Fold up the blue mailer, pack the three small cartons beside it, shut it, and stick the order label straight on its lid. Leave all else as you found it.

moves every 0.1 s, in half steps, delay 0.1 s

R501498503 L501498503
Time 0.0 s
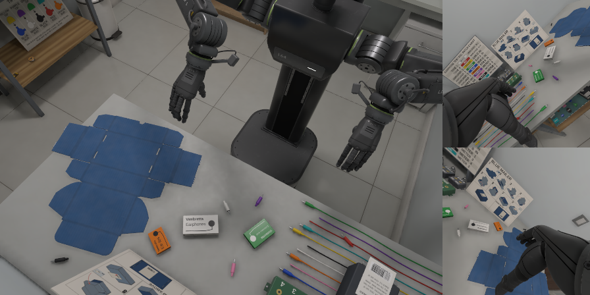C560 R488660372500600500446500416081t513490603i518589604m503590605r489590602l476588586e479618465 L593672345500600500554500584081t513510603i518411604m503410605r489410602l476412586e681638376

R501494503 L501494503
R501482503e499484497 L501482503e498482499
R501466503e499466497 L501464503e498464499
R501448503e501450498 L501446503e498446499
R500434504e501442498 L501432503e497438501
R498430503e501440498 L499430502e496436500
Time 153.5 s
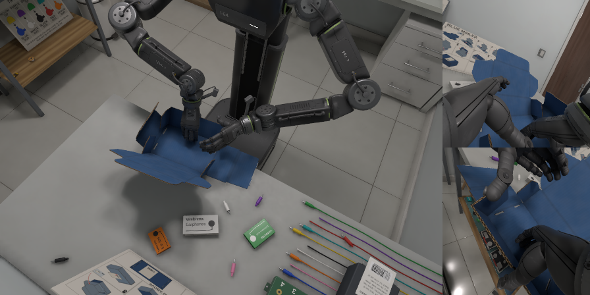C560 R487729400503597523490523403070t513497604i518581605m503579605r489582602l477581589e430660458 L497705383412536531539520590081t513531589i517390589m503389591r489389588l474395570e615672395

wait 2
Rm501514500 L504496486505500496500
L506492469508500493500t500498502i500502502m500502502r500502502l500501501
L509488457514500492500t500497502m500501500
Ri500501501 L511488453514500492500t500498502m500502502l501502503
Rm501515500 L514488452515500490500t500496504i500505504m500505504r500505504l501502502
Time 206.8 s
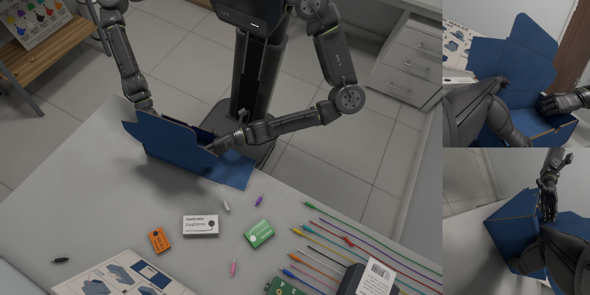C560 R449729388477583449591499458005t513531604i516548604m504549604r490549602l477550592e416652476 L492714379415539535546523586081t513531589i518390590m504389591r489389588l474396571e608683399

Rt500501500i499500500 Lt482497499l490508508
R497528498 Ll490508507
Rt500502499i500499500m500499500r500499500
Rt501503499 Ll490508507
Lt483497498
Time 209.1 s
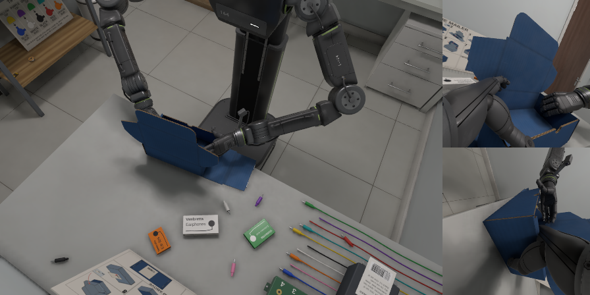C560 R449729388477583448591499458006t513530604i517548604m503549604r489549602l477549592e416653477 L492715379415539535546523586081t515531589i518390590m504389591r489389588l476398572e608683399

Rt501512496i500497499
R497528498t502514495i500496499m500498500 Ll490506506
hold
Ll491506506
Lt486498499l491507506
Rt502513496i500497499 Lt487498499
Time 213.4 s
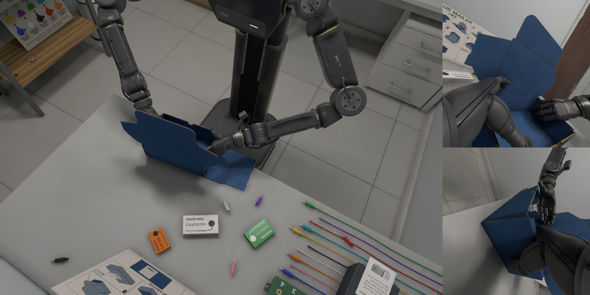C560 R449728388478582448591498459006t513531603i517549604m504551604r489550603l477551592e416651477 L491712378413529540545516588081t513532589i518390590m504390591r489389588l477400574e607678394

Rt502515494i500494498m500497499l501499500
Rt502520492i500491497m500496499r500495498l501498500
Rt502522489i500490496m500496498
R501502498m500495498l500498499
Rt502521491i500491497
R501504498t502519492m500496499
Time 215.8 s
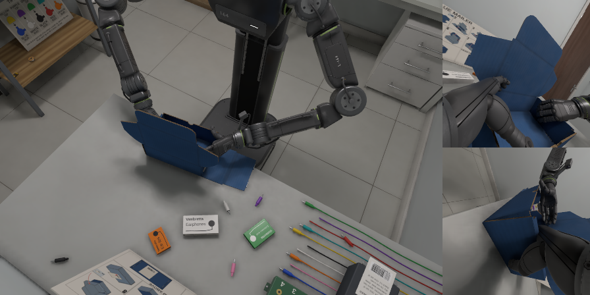C560 R449728388478583449591498458009t510529604i518550605m503551604r489551602l477551592e416651477 L491713377413529539545517588081t513532589i518390590m504390591r489389588l477401575e607679394

R502496501
L499504502503500502500r501500500
Ri499499499 L499504502
Ll491501501
hold
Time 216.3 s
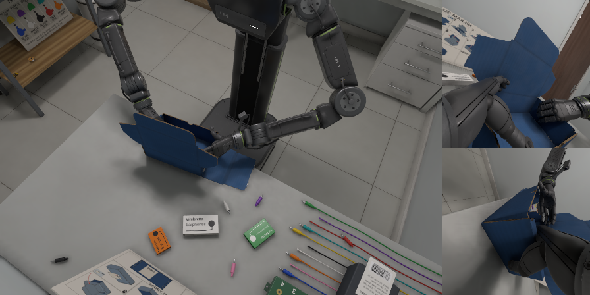C560 R449728388478582448591498459012t510527604i517552605m503553604r489553602l477553592e416650477 L490712377412529539545519587081t513532589i518390590m504390591r490389588l476401576e606679394

Rt503499500i500502500m500502501r500498500l500499500 Ll492500500
Rt503508498i500497499m501500500r500496500l500498500
Rt504517494i500492498m500497499
Rt504525490i500487496m500494498r501496498 Ll493500500
Rt504526487i500487495m500493497r501494498
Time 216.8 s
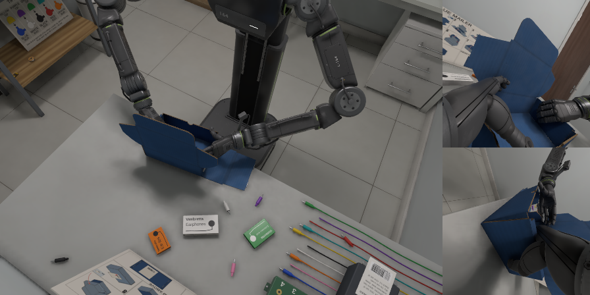C560 R449728388478582448591498459006t513531603i517549604m503552604r489551602l477551592e416650477 L490712377412529539545519587081t513532589i518390590m504390591r490389588l476400575e606679394

Rt503525487l501498500
R504502500t503525487i499488495m500494498r500495498
Rr500494498 Ll494501501
R503504499t503523488i499489496m500496499l500498499
R503512499t503522490i500490497r501495498
R503518499t503520491i500491497m501497499
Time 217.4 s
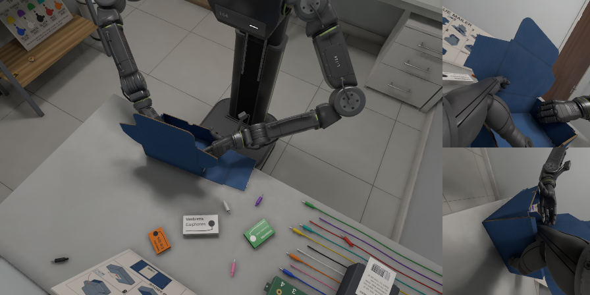C560 R449728388478582448591498459004t512532603i517548604m503550604r489550602l477550591e416651477 L490712377412529539545519587081t513532589i518390590m504390591r490389588l476400574e606679394

R503524499t502519491i500492497
R502530501t502517492i500494497m501498499r500497499l501499500
R502532501t503517493r500498499l501500500
R500534500t504516494i500494498 Ll495502502
Rt505520491i500492497m500497499
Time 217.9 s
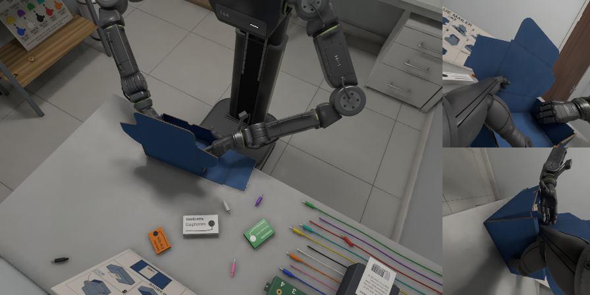C560 R449729388478582448591498458005t510531603i517548603m504549603r489550602l477551591e416652477 L491712377412528539545519587081t513532589i518390590m504390591r490389588l475400574e606678394

Rt505522490
Ri500492497 Ll496502502
hold
hold
Rt505517494i500494498m500498500r500499500 L497510498499500497500
Rt504513496i500496499m500499500 L496512500493502496500l496501501
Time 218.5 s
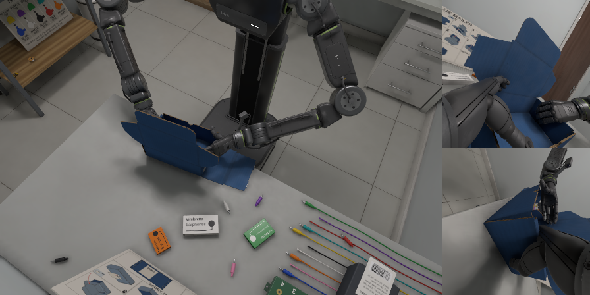C560 R449729388477583449591499458004t510532603i518548604m504549604r489550602l477551591e416652477 L491712377412529539545519587081t513532589i518390590m504390591r490389588l475401575e606679394

Rt504510497i500498499m500500501 L496516500489502496500l497501501
Rt504507498i500499500m500501500r500499500 L494516499489500496500
R500528500t504505499i500501500l500501500 L493514496
Rt503504499m500501500 L492510493t496499500
L492510491500500500500
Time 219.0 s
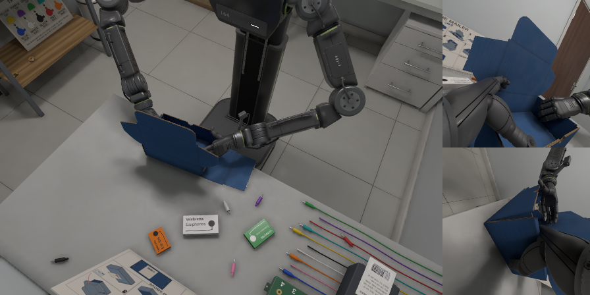C560 R449729388478583449591499458007t510530603i518549604m504550604r489550602l477551591e416653477 L491714377413533537546524586081t518532588i518390590m504390591r490389588l476401575e606680395

Rt503506498 L492510491t493499501
Rt503507498i500499500
Rt504509498i500498500 Lt490499501
R498528499 L494508494t489498501
R498532499m500499500 Lt488498501
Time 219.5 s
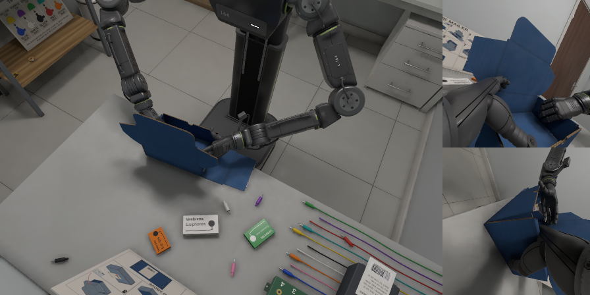C560 R449730388478584450591498458007t510530604i518548604m504551604r489550602l477552591e416653477 L490714377413533537546525586081t518532588i518390590m504390591r490389588l476401576e605679394

R498532499t504508498 Lt487498501
R498532499t503506498i499500500m499500500 Lr499500499l496501501
Rt503505499i500501500m500501500 Lt487499500
Rt503504499 Lt487499500
Rt503503499i500501500 Lt486499500
Rt503504499 Lt485498500l497500500
Rt503506499 Lt485498499
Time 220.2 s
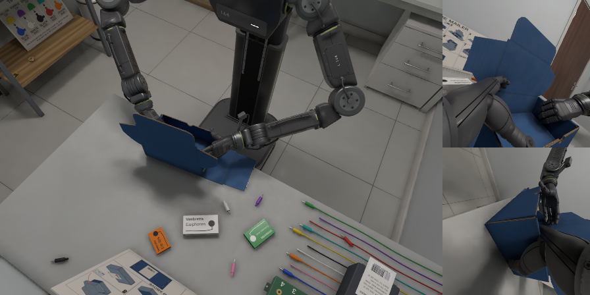C560 R449730388478584450591498458009t510529604i517549604m504551604r489549602l477552591e417654477 L490713377413533537546524586081t516532589i518390590m504390591r489390587l476402576e605679394

Rt503508498i500499500 Lt484498499r500499500
Rt503509498i500498500m500499500 L495510497t484498499
R498522499 L495502497
R498514499t503508498 L492494498t484498500
R498506499t503506498i500501500 L492484498
R498500499t502503499m500501500 L492474498t486498499r501499500
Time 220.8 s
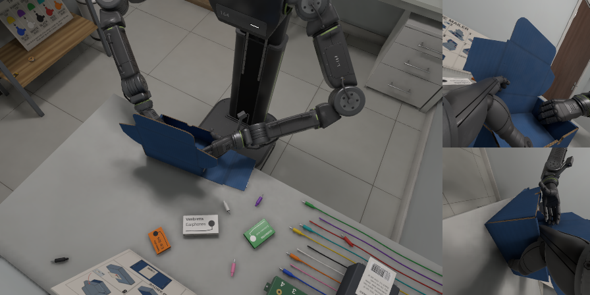C560 R449730388478584450591499458007t511529604i517549604m504550604r489550602l477552591e416653477 L490712376413533537546523586081t510531589i518390590m504390591r489390588l474402576e606680395

Rt500501500i500500499 L497462501t487497499l501497498
Rt499500500i500499500r500501500 L502454504t499498501r500501501l501495496e516492505
Rt499499500i500501500m500501500r500502500l500502500 L515462506498498503500t508498503i500502501m500501500l501495495e521490507
R503498506t499500500l500501500 L524474507499494506500t512495506i500504503m500502502r500507505l501500501
R510480519t499499499i500502500m500502500r500502500l500502500e491478508 L530486508500490507500t508487509i500508505m500505502l501502503
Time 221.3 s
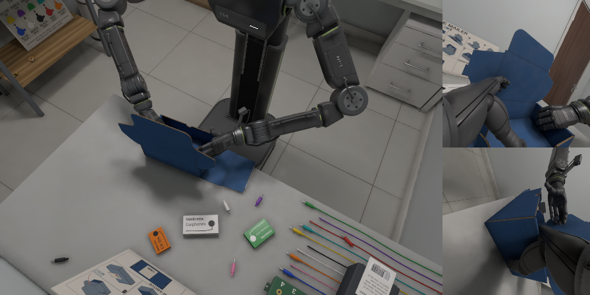C560 R449729388478583449591499458011t511527604i517549604m504552604r489551602l477553591e416652477 L491706376412533536544524586081t508528591i518392591m504391591r489391589l475397572e610679397

R515456534t499498499i500503500m500503500r500502500l500503500 L534490508500490507500t504498503i500503503m500504504l501502503
R521434544t500492500i500508501m500507501r500508500l500508500 L537494508500488507500t502496504i500507506m500508507r500505504l501504504
R523422548498502499500t501496501i500504501m500503501r500504500l500504500 L539494509500488507500t501497503i500504504m500509508r500507505l501507506
R518402533500512496500t502492501i500508501m500507501r500508500l500508500 L540498507501488505500t501495504i500510507m500511508r500511507l501510508
R510382515502524492500t501498500i500503500m500502500r500503500l500503500 L538500506501488505500t500494503i500507504m500512507r500507504l500510508
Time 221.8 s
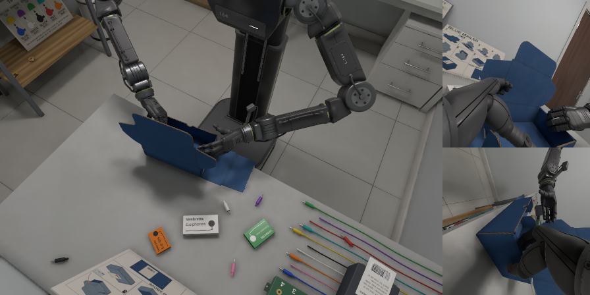C560 R452717395477583448590498457023t511521605i517556605m504557605r489557602l477559591e412647486 L499704377409528529536526590081t513519599i517401598m504402601r490402597l476405580e616678400

R499368509502534489500t501493500i500508500m500507500r500508500l500507500 L539504504501488505500t500494503i500510506m500511505r500509505l500505504
R493366517503540488500t501499500i500501500m500501500r500501500l500501500 L539506504502488504500t500495503i500507504m500507503l500506504
R488380532502544485500t501494500i500506500m500506500r500505500l500505500 L539508504501488503500t500494503i500511504m500505501r500511502l500508505
R486398545503546483500t500498500i500502500m500501500r500501500l500501500 L538512506502486501500t500494502i500513502m500506500r500512501l500508504
R487426550505546482500t500493500i500508500m500507500r500507500l500506500 L536514505502486501500t500490502m500511500r500512500l500506503
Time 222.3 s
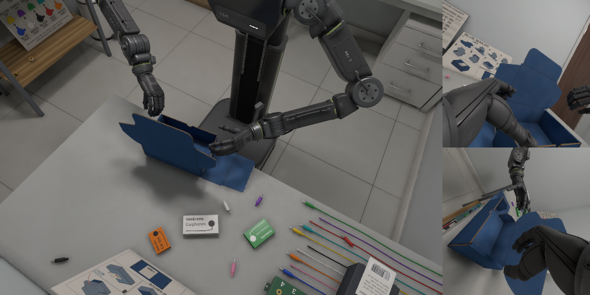C560 R450693399472586457575491435036t513515605i517564605m504564605r489564602l477566592e410643497 L506706377406526521528525593081t512511603i517417605m504414605r490416602l476417588e622676403

R489448551505546482500t500498500i500502500m500501500r500502500l500502500 L535516504500486500500t500489501i500506500m500512500r500506500l500505502
R493472544506546481500t500494500i500506500m500506500r500507500l500507500e498492531 L533520503500486500500i500505500m500511500r500505500
R497490537506546481500t500498500i500501500m500502500r500502500l500503500e499498522 L531522502501486498500t500490500i500508500m500505500r500507500l500508502
R501506526508546482500t500493500i500507500m500507500r500507500l501504500e501508503 L530526504501486498500t500487500i500511500m499505500r500510500l500510502
R506516517509546480500t500498500i500502500m500502500r500501500l500501500 L529526503501488498500t500487500i500506500m499505500r500506500l500509501
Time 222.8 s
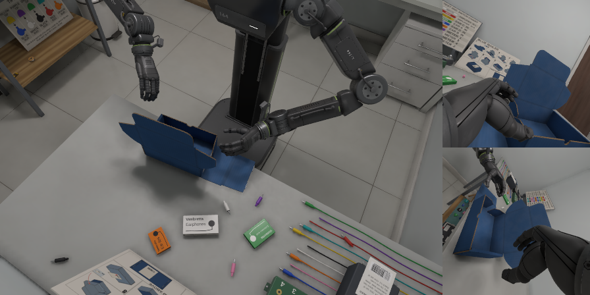C560 R449687408472591470550487414048t512509605i517569605m504570605r489570602l477572592e409642503 L513709377404526512519525595054t513495604i517429605m504427605r490428602l477427591e625675406

R511526504509546480500t500493500i500506500m500506500r500506500l500505499 L526530503502488497500t500495500i500505500m500505500r500505500l500507500
R513532494507546479500t500498500i500502500m500502500r500502500l500503500 L522530501502488497500t500496500i500504500m500505500r500505500
R515538481507544479500t500493500i500507500m500507500r500507500l500506498 L521532500502486497500i500502500m500501500l500502500
R520542473507544479500t500497500i500503500m500503500r500502500l501501500 L518534501502486497500t501488498i500506499m500503499
R524546463509544480500t500492500i500507500m500507500r500507500l500506498 L518536501500486496500t500499500i500502500m500503500
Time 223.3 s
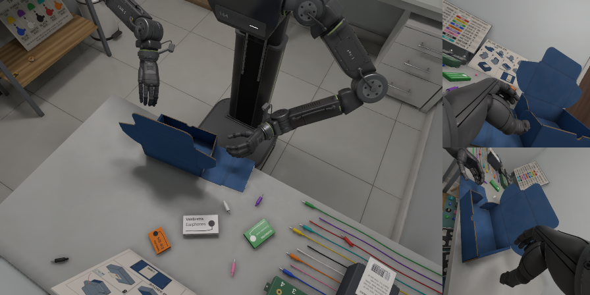C560 R451694406478596483519487403063t512502605i518577605m504577605r489578602l477578590e410647496 L517716377404528504511523597038t513485604i517435605m503433605r490435602l477434591e626676408

R526546455509544480500t500489499i500510500m500511500r500508500l500508496 L518536501500488496500t500495500i500504500m500503500
R528548447509544480500t500489499i500510499m500512500r500511500 L515536502502488497500t500504501i500499501
R531550442506544481500i500507499r500509500l500506497 L513534501502488497500
R532552436506544481500l499505497 L509524501t500503500
R534552429506546481500e547540410
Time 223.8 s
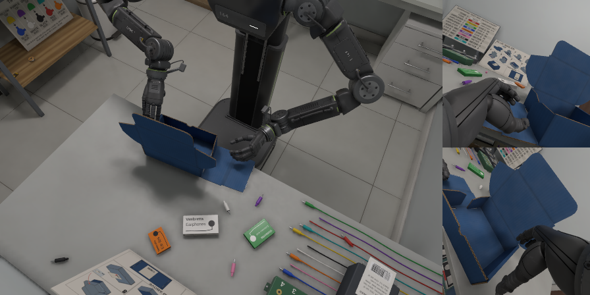C560 R457704396489599495487493401081t512490603i518589604m504590605r489590602l477585587e416656480 L520723376405530496503522598036t513485605i517436606m503436605r490436602l477434591e625679410

R535552423507546479500
R535550423506542481500 L501502503
R526536443505530487500
hold
R506506490
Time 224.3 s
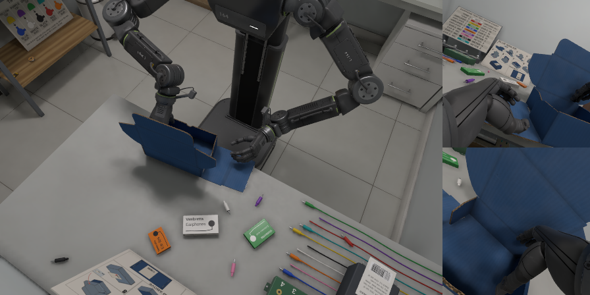C560 R463713383500600501463501407081t512490603i518589604m504590605r489591602l477585587e425662465 L520724376405531496503522598037t513485604i517436606m503436605r490436602l477434591e625679410

hold
hold
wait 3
R500498504
R500496507 L501498503
R501494510 L500498504
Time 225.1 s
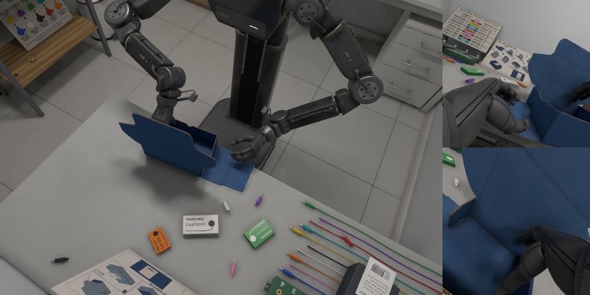C560 R464713383500600501462501408081t512490603i518589604m504590605r489591602l477586587e426662465 L520723376405531496503522598037t513485604i517436606m503436605r490436602l477434591e625679410

hold
hold
hold
hold
R534510485500502500500e519488467
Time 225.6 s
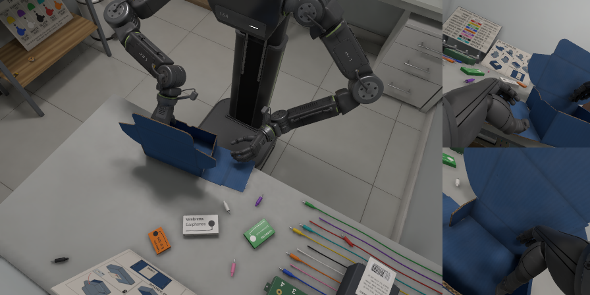C560 R464712384500600501462501408081t512490603i518589604m504590605r489591602l477586587e425662465 L520723376405531496503522598037t513485604i517436606m503436605r490436602l477434591e625679410

R570522471e541482436
R597530459500502500500e562484416
R604536456500502500500e574500420 L502498501
R587548465e570518439
R566558478e560530460
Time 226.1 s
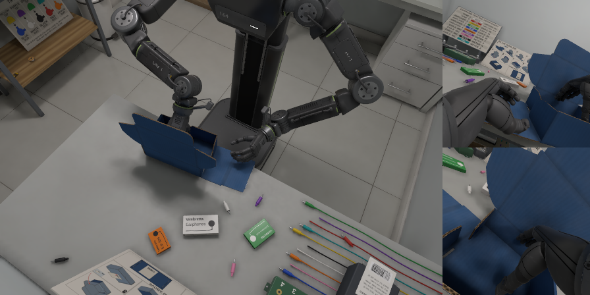C560 R480718376500600502460501408081t512490603i518589604m504590605r489591602l477587587e436661452 L520723376405531496503522598037t513485604i517436606m503436605r490436602l477434591e625679410

R540568495e540534482
R524568507
R514554515
R511536520
R510518527
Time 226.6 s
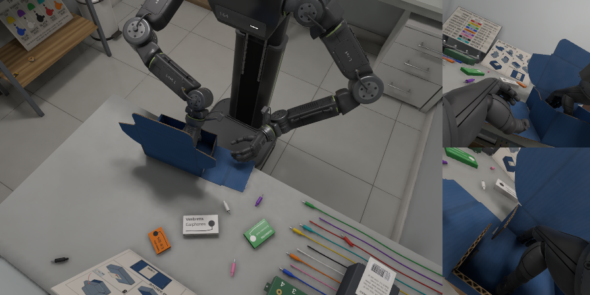C560 R485730376500600501460501408081t512490603i518589604m504590605r489591602l477587586e442667450 L520723376405531496503522598037t513485604i517436606m503436605r490436602l477434591e625679410

R509508528
R508502523
hold
hold
R495498504
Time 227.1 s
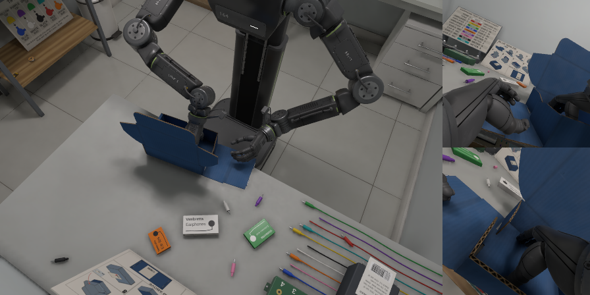C560 R487731380500600501460501408081t512490603i518589604m504590605r489591602l477587586e441669451 L520723376405531496503522598037t513485604i517436606m503436605r490436602l477434591e626679410

R480498507
R461498512t500499500
R445498515
R437498517
R434496518e460486533
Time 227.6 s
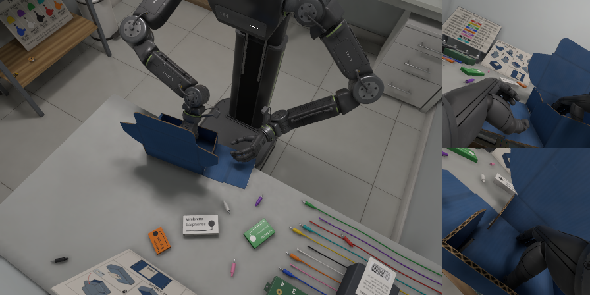C560 R480731382500600501460501408081t512489603i518589604m504590605r489591602l477587586e436668455 L520723376405531496503522598037t513485604i517436606m503436605r490436602l477434591e625679410

R434496518e460484533
R434498518e462484534
R437500517e465486533
R447504516e473496531
R458510513e482506527
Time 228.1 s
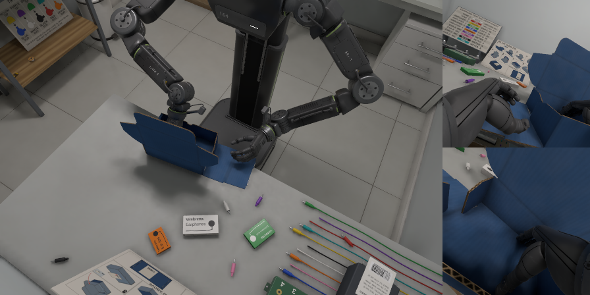C560 R467731384500600501460501408081t512489603i518589604m504590605r489591602l477587586e429665462 L520723376405531496503522598037t513485604i517436606m503436605r490436602l477434591e626679410

R473518510
R484524507
R493526505m498499500
R494524503503502499500
Rm497498502
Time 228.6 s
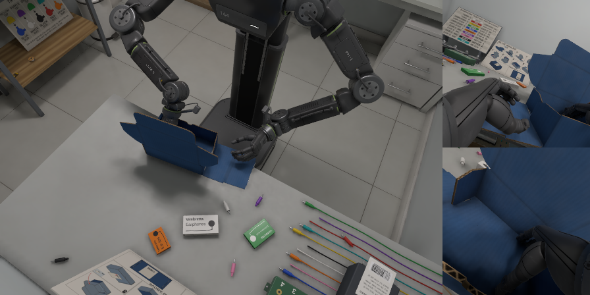C560 R465732385499600499461498408081t512489603i518589604m506591603r489591602l477587586e428667464 L521723377405530496503522598037t513485604i517436606m503436605r490436602l477434591e625679410

hold
Rm496498503
Rt501502501
Rm495498503 L497500501t500502500i500497499m500498500r499498500l500498500
L498502508t500504500i500496499m500496500r499496500l500497500
Rt501503501m495498503 L493504517499498497500l500497500
Rm494498503 L472508521t500502500r500498500
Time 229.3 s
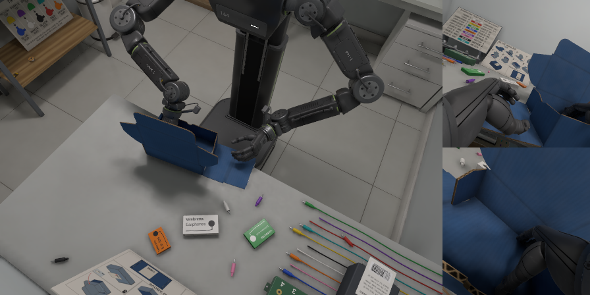C560 R465732385499600498461497408081t512488603i518589604m505590604r489591602l477587586e428667465 L521723378405531495503522597043t513488604i517433605m503433605r489432602l477431592e625680411

L448508523
Rt502503501m494498503 L438510524e461540503
Rm494497502 L437508526502500501500t500499500r500501500l500501500
Rm493497502 L432504526512496500500t500494500i500503501m500502500
L428498521525494501500t500497500i500502500r500502500l500503500
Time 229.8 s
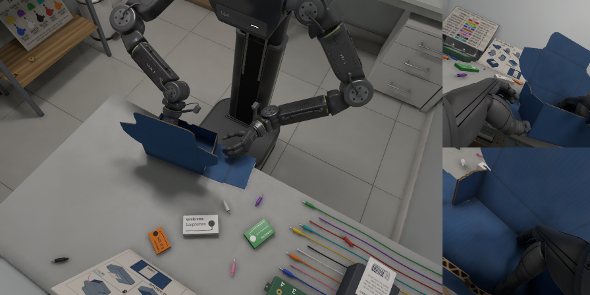C560 R465732385498600497462497408081t512489603i518589604m505590606r489591602l477587586e428667465 L510725383405531495501521598042t513488604i517433605m503432605r489433602l477431592e619687412

L433492517535502499500t500496500i500502500r500503500
L445490515538512499500t501488498i500506499m500504499r500506500l500505500
L460492514528520500500t502478494i500512498m500507498
Rm493497502 L471496514516524500500t502480495m500506499r500504500l500504500
Rm495495502 L481498510507522500500t502488497i500509498m500505499r500503500l500504500
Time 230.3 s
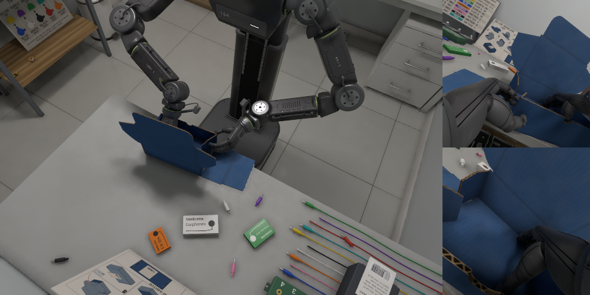C560 R464732385498600498461497408081t513490603i518589604m501593605r489591602l477587586e428667465 L501724386405531507508501600018t512471601i517442604m503440604r489439602l477437591e614689409

L485498505503520499500t502493499i500508499m500504500r500506500l500506500
Rm497492502 L490498506501516498500t502494499i500509498m500505499r500506500l500506500
Rt502500500m498491502 L490500506500514500500t502493499m500505500r500505500l500505500
L490500506498512499500t502492498i500507499m500505500r500504500l500504500
Rt503500500m500490502 L493500505498512499500t502491497i500506499m500504500r500503500l500503500
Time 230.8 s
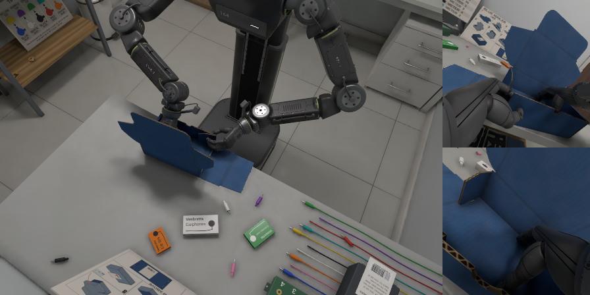C560 R464732385498600498461498408081t512491603i518589604m499593605r489591602l477587586e428667464 L499724388407531518519500598004t513465601i517450603m503446604r489446602l477444592e614687407

Rm501489502 L492500507498512499500t502490496i500508498m500504499r500504500l500503500
Rt503500500m502489502 L491500508500512500500t502489496i500510497m500505499r500504500l500504500
Rm501488502 L491500508r501504499
Rt504502500 L491500508t503486494i499512496m500505499r501505498
Rm501488503 L491500508t503484492
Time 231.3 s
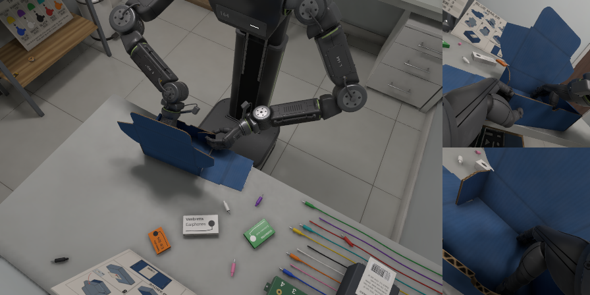C560 R464732385498600498461498408081t511489603i518589604m500592604r489591602l477587586e428667464 L498723389408531524525500597002t513465601i518451604m503450604r490449602l477449592e614687407

Rm502487503 L492502509t503483492i499512495m501505498r500503499l500502500
Rt506504501 Lt503485494i500512496r500502499
Rt506505502m503486504 Lt502489496i500509497m500504499
Rt507505502m503485504 L493502508t501496499i500503499m500501500r500501500l500499500
L493500508t500500499i499500500m499500500l500499500
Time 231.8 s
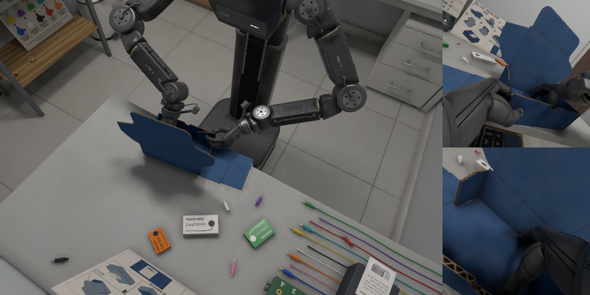C560 R464732385498600498460498408081t512490603i518589604m500592604r489591602l477587586e428667465 L498723390408531524526500597002t513465602i517451604m503450604r490449602l477450592e614687407

Rt506504501m503485504 L494502506i500499500m500499500r500499500l500498500
Rt505503500m504485503 L496502502500498500500i500501500m500501500r500501500l500500499
Rm504484503 L498502499500496500500t500499500i500501500m500500499r500500499l500499500
Rm504484503 L499500497500494500500t500502500i500498499m500497499r500497500l500497500
Rt505503501 L500500496t500510502i500492500m500492500r501495499l500491501
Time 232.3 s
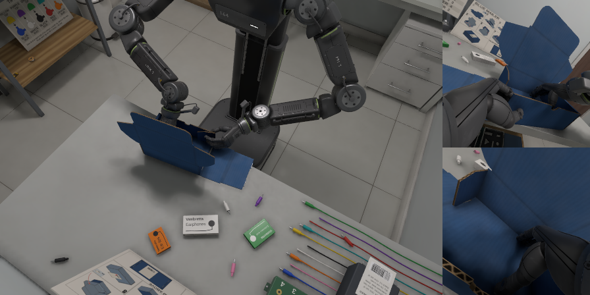C560 R463732385498600498460498408081t515490603i518589604m502592605r489591602l477587586e428667465 L498723390408531523524500597005t512466601i517449604m503448604r489448602l477448592e614687407

Rm504483503 L501500494501494498500t500510502i501494500m500496501r500494500l500494500
Rt503503501 L504500493501492498500t500515502i501489500m500493501r500492500l500491500
Rt502504501m504483503 L506500494500488500500t500508502i501493501m500497501r500495501l500496500
Rt501504501m504483503 L507500492500484500500t500508501i501491500m500494500r500494500l500494500
Rm504482503 L507500492500482500500i500498501r500497500l500497500
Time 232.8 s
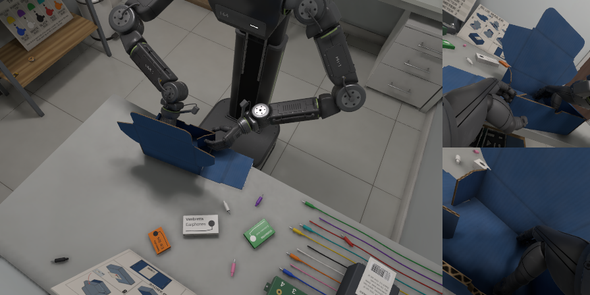C560 R463732385498600498460497409081t515490603i518589604m503591605r489591602l477587586e428667465 L499723388407531517518500598032t512481604i518435605m503439605r490439602l477437592e614687407

R506522506t500504501 L509502492497482501500t500505500i500498500m501494500r500495500l500495500
L512502491495482501500i500501500r500497500l500497500
Rt499504500 L512502491493482500500t500505500i500499500m500496500r500496500l500496500
Rm504481502 L515502490490482501500r500497500
L524504486481484501500
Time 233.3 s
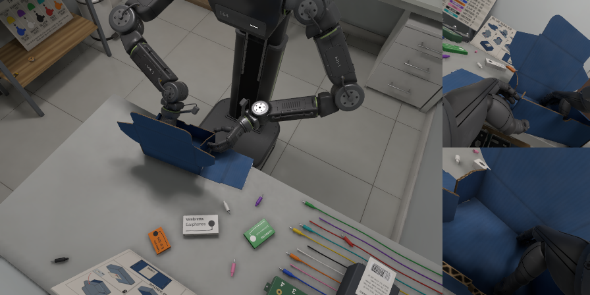C560 R463732385498600498459497409081t515490602i518589604m503591605r489591602l477587586e428667465 L501724386405531504506503600042t512488604i518433605m503432605r490433602l477431592e614689410

Rt498503500 L538508482472488500500
Rm504480503 L551504483475492499500
L563496487484498500500t501503500i500497500m500498500r500497500l500497500
L577474507488508505500
Rt498503501m504479503 L589456530489516507500
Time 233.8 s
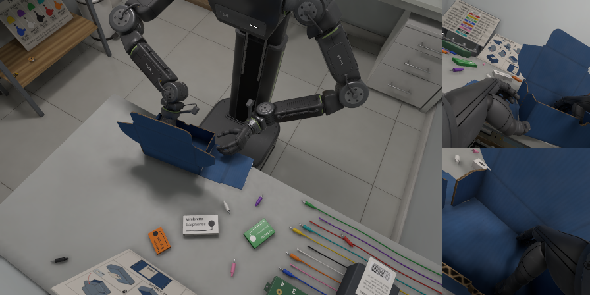C560 R463732385498600498459497409081t514491602i518589604m503591605r489591602l477587586e428667465 L511723383405531496501517598047t513490604i518431605m503431605r490430602l477428592e621686413

Rt497503500m504479502 L600470555491522511500t500505500i500495500m500495500r500495500l500497500
L603502566497524512500t500502500i500498500m500498500r500498500l500498500e564424502
L595548559509522512500t500507500i500493500m500493500r500494500l500497499
Rt497503501m504479502 L584588543517516510500i500495500l500496499
L571614518526510508500r500496500
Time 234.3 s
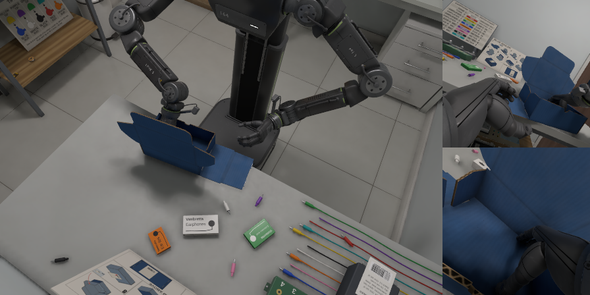C560 R463732385498600498459497409081t513491602i518589604m503590605r489591602l477587586e428667465 L530725394403524508513518598060t513497604i518424605m503424605r490424602l477424591e632674414

L559622497528504504500
L541592489522502501500
Rt497503500
hold
hold
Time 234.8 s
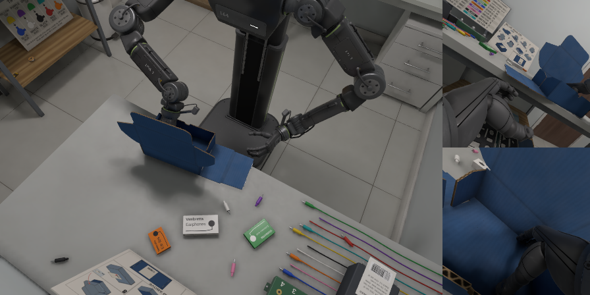C560 R463732385498600498459497409081t513491602i518589604m503590605r489591602l477587586e428667464 L538741393403520513515506599063t513499604i518423605m503423605r490423602l477422590e629679415

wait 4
L498502499
hold
hold
Rm504480503 L498500499
hold
hold
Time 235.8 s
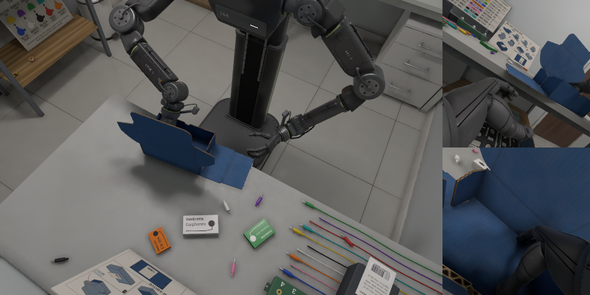C560 R463732385498600498459497409081t513492602i518589604m504590605r489591602l477587586e428667464 L538742393403521513515505599063t513499604i518423605m503423605r490423602l477422590e629679415

hold
Rm503480502
hold
hold
hold
hold
hold
hold
Rt498502501
hold
hold
L500500500
Rt499502500
hold
hold
hold
hold
hold
Rm503481502
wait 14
Rm502482502
Rt499502500
hold
hold
hold
hold
Rt500502501
hold
Rm503482502
hold
Rt500502500
hold
L492500493
